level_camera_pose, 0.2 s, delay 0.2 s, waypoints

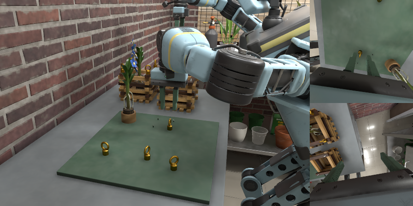R 125 146 1373, 0 100 0, 29 0 96, 110. L 46 321 796, 0 100 0, -96 0 28, 29. Base. Camera 433, 0 36 93, 100 0 0
R531536593500600500529500596110 L512580449500600500404500528029 B500500500

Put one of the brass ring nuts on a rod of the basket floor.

L509590443500600500404500528029
